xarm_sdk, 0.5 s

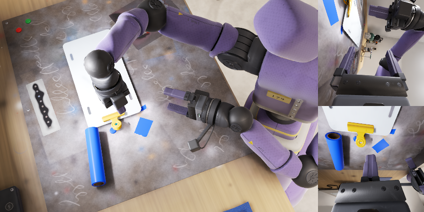R 332 -380 87, 5 17 -98, -87 49 4, 0. L 265 -270 97, 5 -100 -7, 0 -7 100, 68. Camera 716 -23 1053, -39 -25 -89, -42 90 -7
right.set_servo_cartesian([332.3, -379.8, 86.9, 177.8, 10.0, -120.0])
right.set_gripper_position(0)
left.set_servo_cartesian([264.8, -269.8, 97.0, 94.1, 0.0, 3.0])
left.set_gripper_position(850)

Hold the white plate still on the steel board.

right.set_servo_cartesian([333.1, -380.5, 83.5, 177.6, 9.8, -120.0])
left.set_servo_cartesian([265.6, -269.5, 96.8, 94.1, 0.1, 3.0])
